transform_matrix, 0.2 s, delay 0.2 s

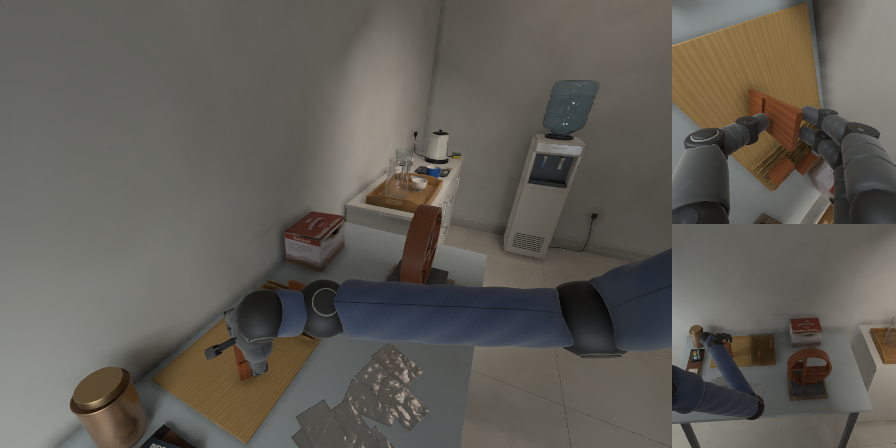R 766 -599 121, 40 -47 -79, 54 -58 62, 39, tips 0 -31 176, 15 30 178, -15 31 178. Base. Camera 509 -146 657, 11 -89 -45, -99 -12 0
matrix: 0.743 0.537 0.399 0.766 0.669 -0.576 -0.470 -0.599 -0.022 0.616 -0.787 0.121; gripper: 0.039; thumb: 0.000 -0.031 0.176; index: 0.015 0.030 0.178; middle: -0.015 0.031 0.178
base: 0.000 0.000 0.000

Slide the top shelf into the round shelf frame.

matrix: 0.708 0.398 0.584 0.762 0.649 -0.693 -0.315 -0.604 0.279 0.602 -0.748 0.117; middle: -0.015 0.030 0.179
base: 0.000 0.000 -0.001
